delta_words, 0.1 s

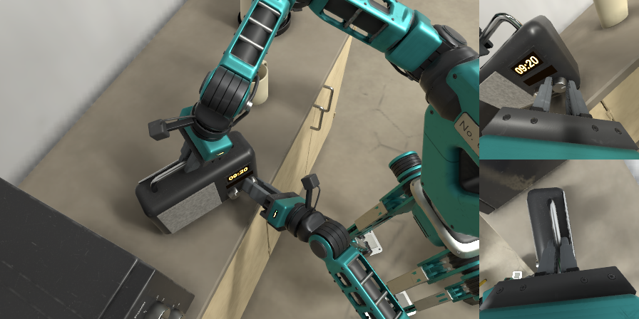R -154 541 323, -46 89 -2, -51 -25 82, 12. L -36 667 326, -69 22 69, 60 71 37, 28. Camera 723, -9 86 51, 99 10 0

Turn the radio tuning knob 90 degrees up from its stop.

R left 1 down 5 away 1 tipaway 0 close 11 L right 0 tipaway 0 open 14
